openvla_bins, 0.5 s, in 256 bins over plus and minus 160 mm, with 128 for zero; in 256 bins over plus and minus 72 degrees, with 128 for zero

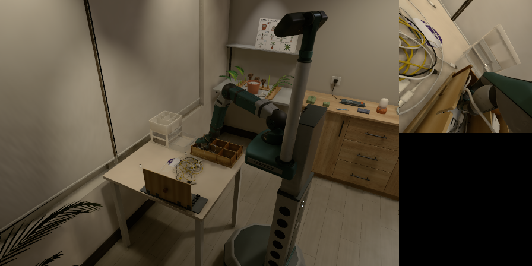R 13 127 2013, 7 74 67, -83 -33 46, 0, tips 15 42 125, 24 46 124, 9 50 127. Base. Camera 1151, 0 -86 -51

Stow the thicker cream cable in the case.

129 127 130 131 126 125 0 128 128 128 128 128 128 128 128 128 128 128 128
